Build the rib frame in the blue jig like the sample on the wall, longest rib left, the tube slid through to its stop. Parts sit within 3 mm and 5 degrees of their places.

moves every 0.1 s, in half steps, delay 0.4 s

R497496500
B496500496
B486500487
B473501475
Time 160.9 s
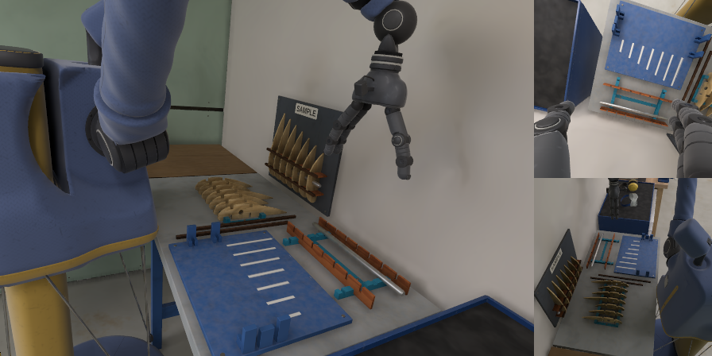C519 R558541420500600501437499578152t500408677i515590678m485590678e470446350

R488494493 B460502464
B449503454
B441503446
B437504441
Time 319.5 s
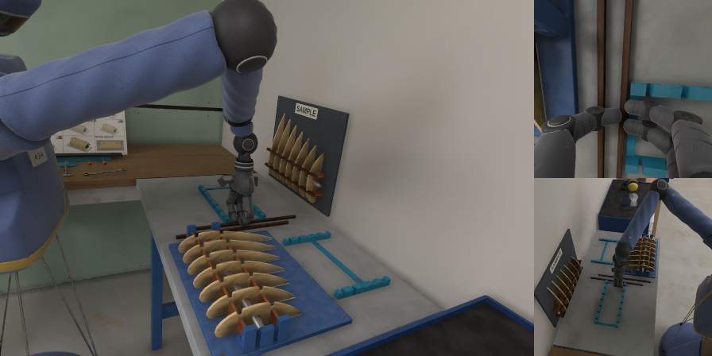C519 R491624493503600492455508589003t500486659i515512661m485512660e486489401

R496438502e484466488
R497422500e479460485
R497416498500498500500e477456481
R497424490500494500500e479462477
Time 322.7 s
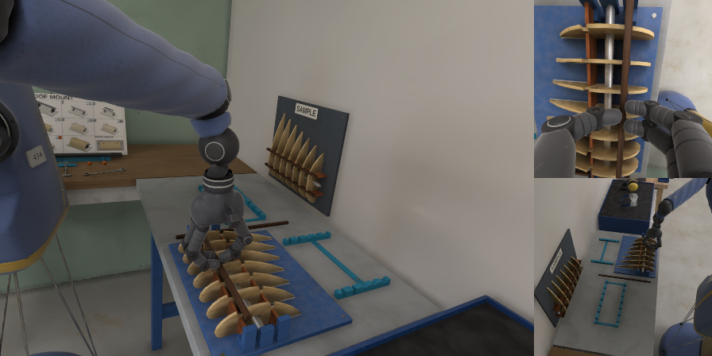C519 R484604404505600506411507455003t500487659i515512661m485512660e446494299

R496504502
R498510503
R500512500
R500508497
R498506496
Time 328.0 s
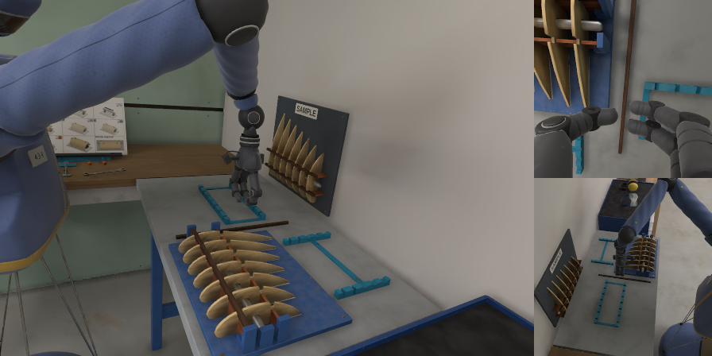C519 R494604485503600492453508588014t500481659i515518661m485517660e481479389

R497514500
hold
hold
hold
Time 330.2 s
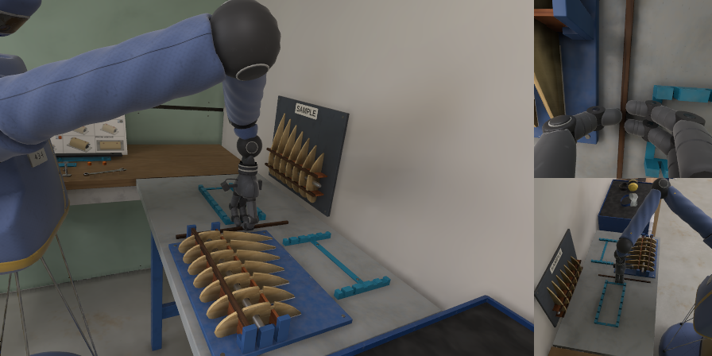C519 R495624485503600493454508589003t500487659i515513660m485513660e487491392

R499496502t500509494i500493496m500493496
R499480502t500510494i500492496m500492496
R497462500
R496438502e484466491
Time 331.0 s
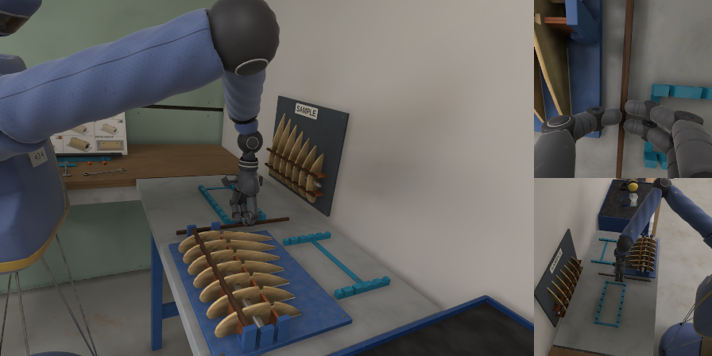C519 R495619485503600493454508589003t500487659i515512660m485512660e486489391

R503462452499530502500e482472454
R503480432499542502500e479472445
R505490419499550502500e485488429
R505498409499558502500e493512412
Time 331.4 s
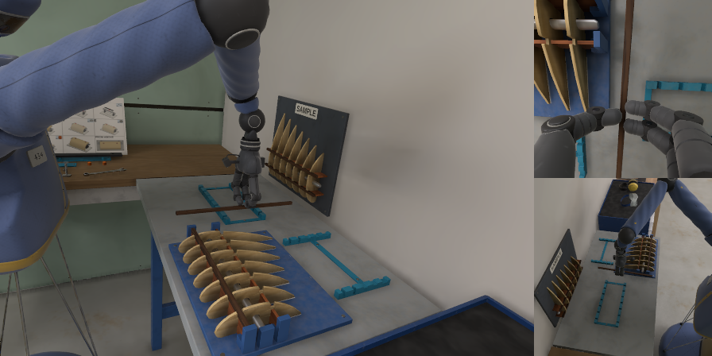C519 R495603484503600493458508590003t500487659i515512660m485512660e481480388

R507498403499562502500e495524402
R506498400499562502500e490526398
R506498400499562502500e486526398
R505498402499562502500e482528400
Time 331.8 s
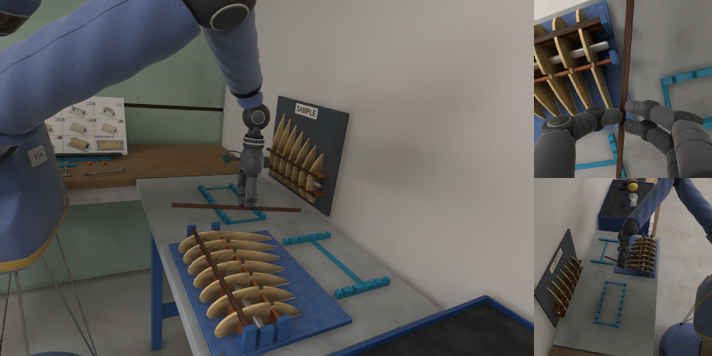C519 R496600468500600492488508599003t500487659i515512660m485512660e477475376

R505496402499562502500e477530396
R505496402499562502500e473532398
R505498402499562502500e469534400
R504498406499558502500e462524407
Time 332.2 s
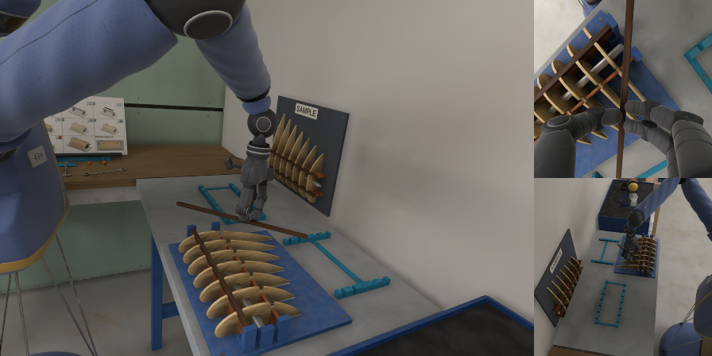C519 R498600448495600494533507594003t500487659i515512660m485512660e475480354

R505500416500552500500e455504422
R503504432500544500500e462502440
R500510450498534499500
R499518472497518500500
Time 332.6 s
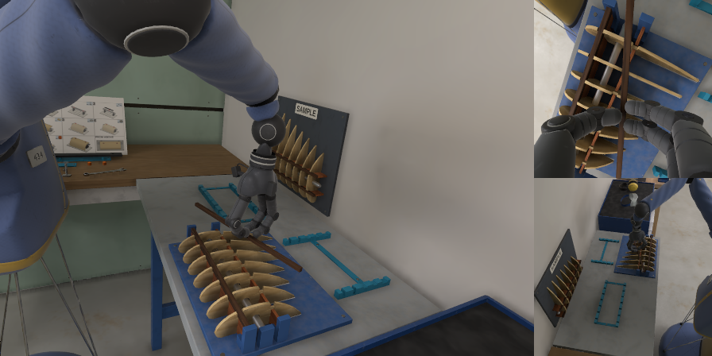C519 R499600427492600497571508570003t500487659i515512660m485512660e468486333

R498520489499508502500
R497512498500502500500
hold
hold
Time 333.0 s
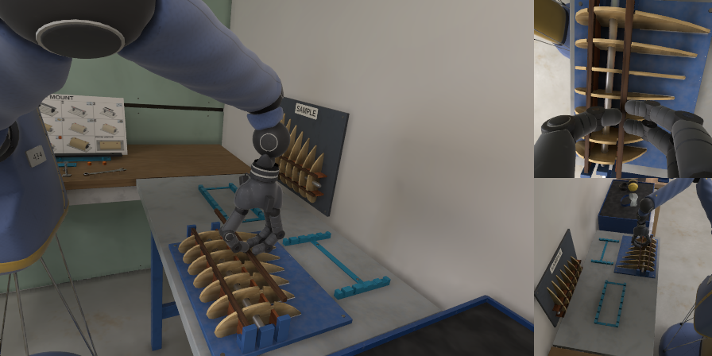C519 R500602413492600500588507547003t500487659i515512660m485512660e461487319

hold
hold
hold
hold
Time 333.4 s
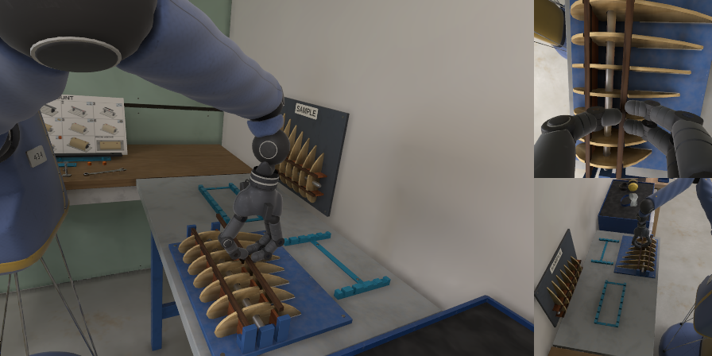C519 R500605412491600500589508545003t500487659i515512660m485512660e461490317

R499504502498500499500
R500510500498498499500
R501512498
R500508497
R500506497498500499500
R500504497497500498500
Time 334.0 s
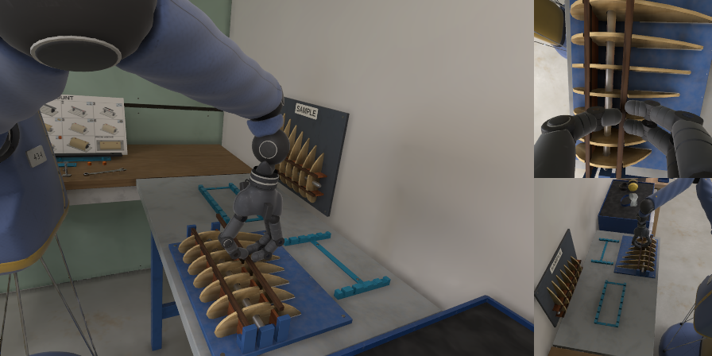C519 R500605412492600500589507546003t500487659i515512660m485512660e461490317

R498504499497500498500
R497504500497500498500
R497508500497500498500
R499508502
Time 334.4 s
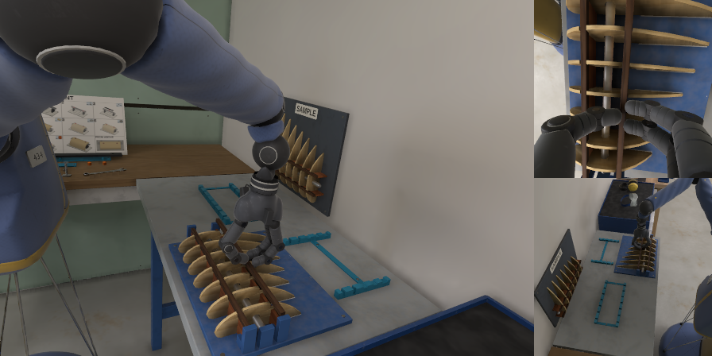C519 R501608411492600499588508546003t500487659i515512660m485512660e462491318

R499508502
R497506500
R497502500
hold
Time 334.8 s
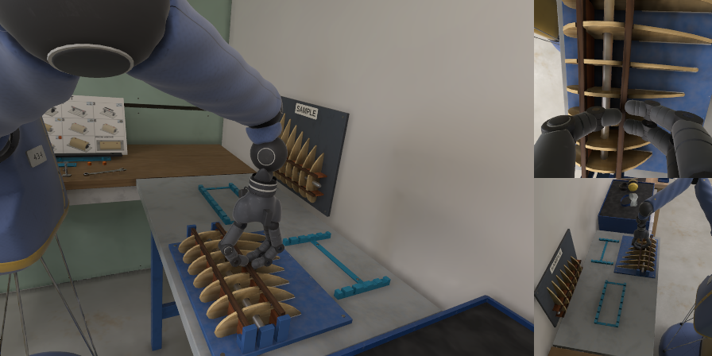C519 R501609411494600497588507546003t500487659i515512660m485512660e463491319

hold
Rt500505498i500496498m500496498
Rt500501500i500499500m500499500
Rt500498500i500502500m500502500
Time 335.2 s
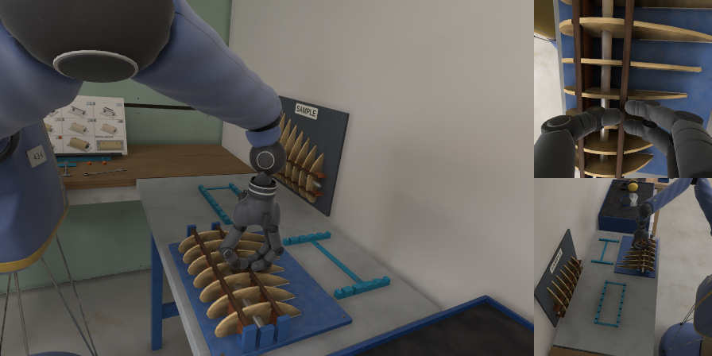C519 R501611411494600496588507546003t500487659i515512660m485512660e463492319

Rt500497500i500503500m500503500
Rt500495500i500505500m500505500
Rt500495500i500505500m500506501
Rm500506501
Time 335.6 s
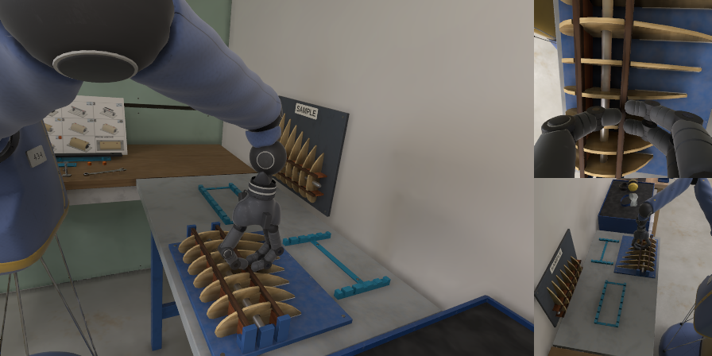C519 R501611411494600496588507546003t500487659i515512660m485512660e463492319

hold
Rt500500499m500503500
Rm500500499
R496488502m500499500e496492502
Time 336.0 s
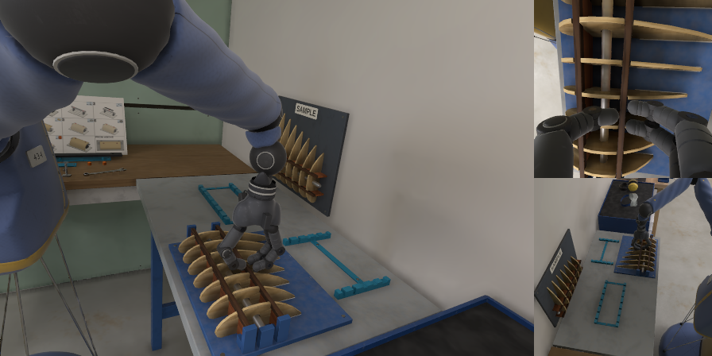C519 R501611411494600496588507546011t500482659i515516660m485515660e463492319

R496470502m500498500
R498448503
R497434500
R497432500
R496444502e486476502
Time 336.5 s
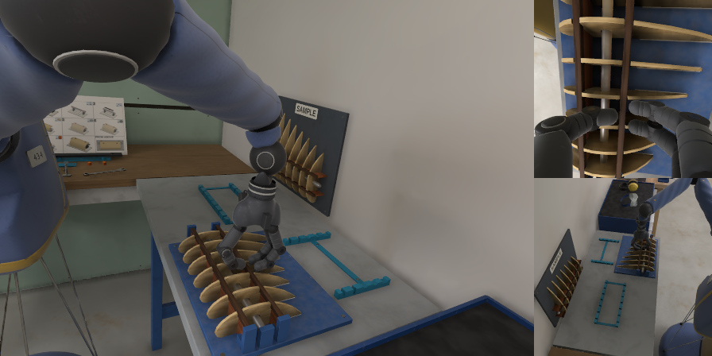C519 R501611411494600496588507546015t500481658i515518660m485519660e463491320

R499462502
hold
R499494502
hold
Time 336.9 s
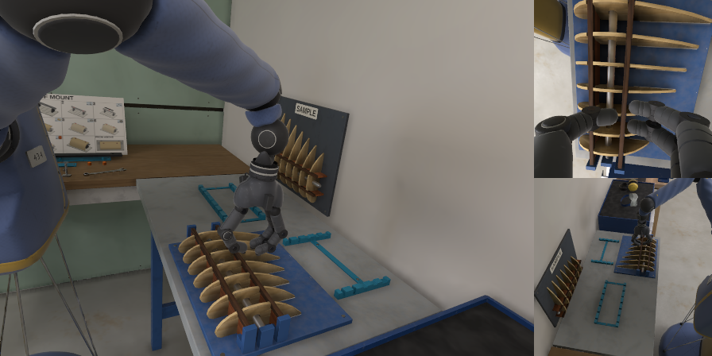C519 R501600411494600497588507546014t500481658i515518660m485518660e460486319

hold
R488482499t500491500i500508500m500509500
R482464494t500483502i500517500m500517500e483486490
R474444491t500481507i500524512m500524512e464458491
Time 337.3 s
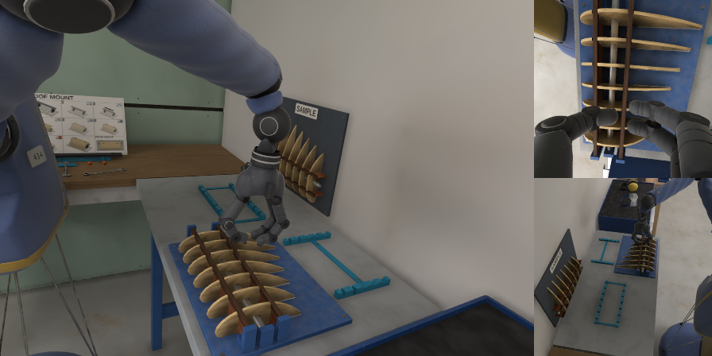C519 R501594412494600496588507546014t500481658i515518660m485517660e458483319

R471430489t500476517i500525517m500525517e456448492
R468424489t500474516i500527515m500527515e458460486
R471430489t500472510i500526507m500526507e463472485
R477444491t500473503i500523502m500523502e465468494
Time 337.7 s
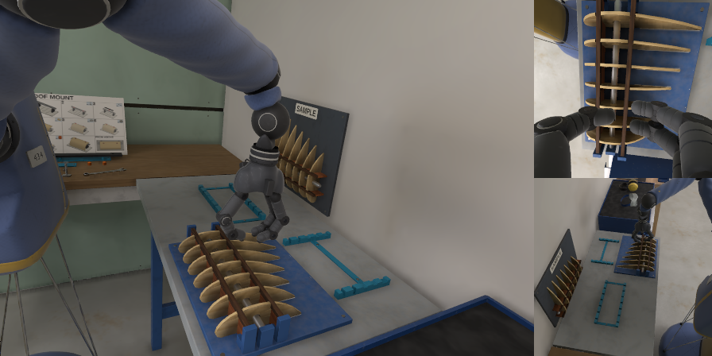C519 R499591411494600496588507546028t500474659i515524660m485524660e456482318

R482458494t500475501i500526501m500526501e466460502
R488476499t500475500i500526500m500526500e479472505
hold
hold
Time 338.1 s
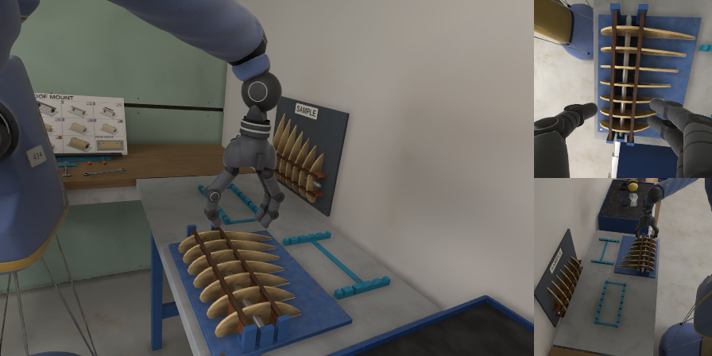C519 R494577408494600497589507546092t500443677i515557678m485557678e447472316

Rt500496499
R497496500t500499499
hold
hold
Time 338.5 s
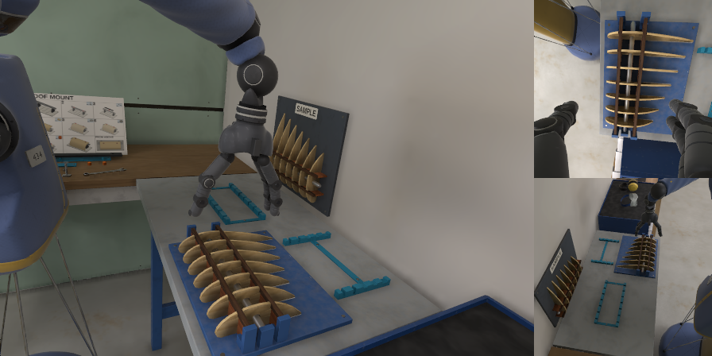C519 R492571407494600496588507546152t500411678i515589678m485588678e442466316

hold
hold
hold
hold
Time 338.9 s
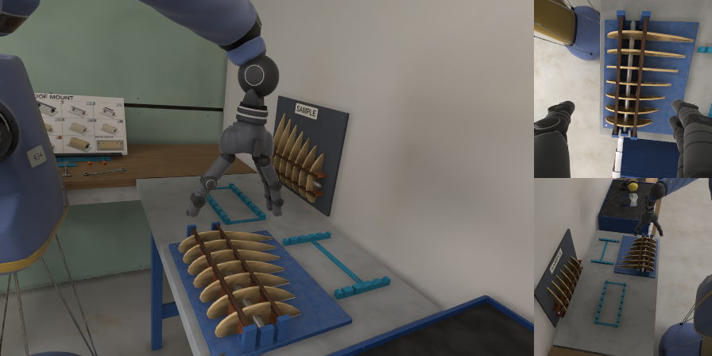C519 R492571407494600496588507546152t500408677i515591678m485590678e442466316

hold
hold
hold
hold
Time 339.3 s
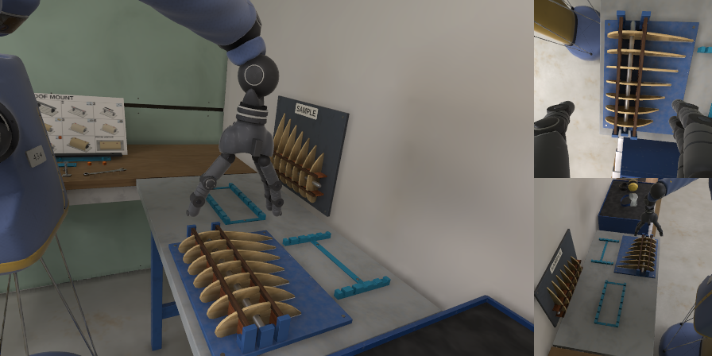C519 R492571407494600496588507546152t500408676i515591678m485590678e442466316

hold
hold
hold
hold
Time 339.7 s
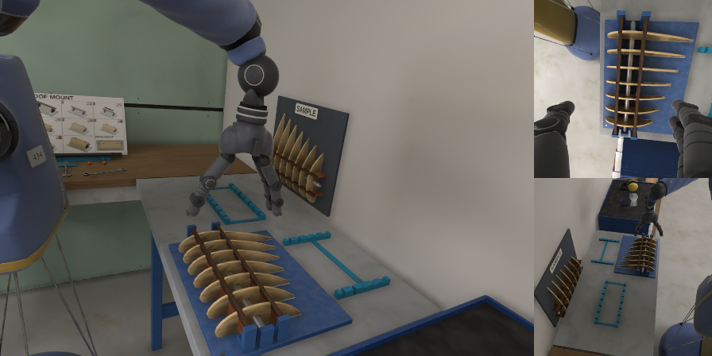C519 R492571407494600496588507546152t500408676i515591678m485590678e442466316

done
